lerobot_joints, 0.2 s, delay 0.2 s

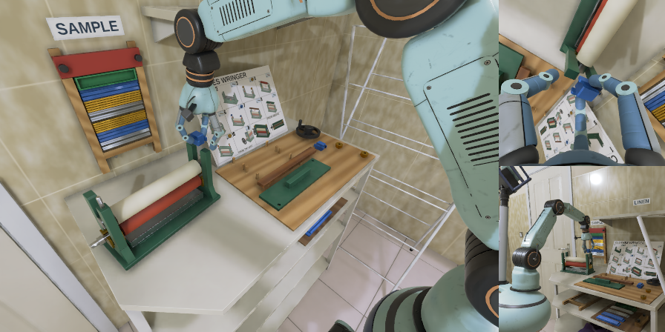R joints -9 26 75 -1 62 -1, 581 92 209, 14 2 -99, 97 18 14, 45, tips 0 -47 146, 21 9 147, -20 9 146. Torso joints 266. Base. Camera 102 371 524, 57 -56 -60, -68 -73 3
{"j1.pos": -9.2, "j2.pos": 26.0, "j3.pos": 75.2, "j4.pos": -1.5, "j5.pos": 62.3, "j6.pos": -0.7, "grip.pos": 32, "thumb_x.pos": 0.0, "thumb_y.pos": -47.0, "thumb_z.pos": 146.3, "index_x.pos": 20.8, "index_y.pos": 9.0, "index_z.pos": 146.5, "middle_x.pos": -20.4, "middle_y.pos": 8.6, "middle_z.pos": 146.0, "t1.pos": 265.8, "forward.pos": 0.0, "left.pos": 0.0, "turn_left.pos": 0.0}

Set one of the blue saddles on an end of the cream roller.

{"j1.pos": -9.1, "j2.pos": 25.6, "j3.pos": 76.9, "j4.pos": -1.5, "j5.pos": 60.0, "j6.pos": -0.6, "grip.pos": 22, "thumb_x.pos": 0.0, "thumb_y.pos": -46.7, "thumb_z.pos": 146.2, "index_x.pos": 10.6, "index_y.pos": 7.3, "index_z.pos": 143.7, "middle_x.pos": -10.5, "middle_y.pos": 7.6, "middle_z.pos": 142.4, "t1.pos": 265.8, "forward.pos": 0.0, "left.pos": -0.1, "turn_left.pos": 0.0}
